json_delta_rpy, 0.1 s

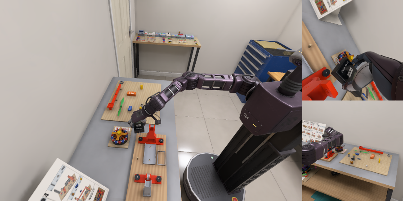R 677 -145 989, -4 -21 -98, 100 -1 -4, 51, tips 12 6 105, 20 69 105, 5 69 105, -8 36 47, -18 35 43. Base. Camera 727 347 1614, -17 -73 -66, -98 19 4

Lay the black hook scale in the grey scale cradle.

{"arm": {"position": {"x": 3.4, "y": 21.4, "z": 3.2}, "grip": 0.44}}
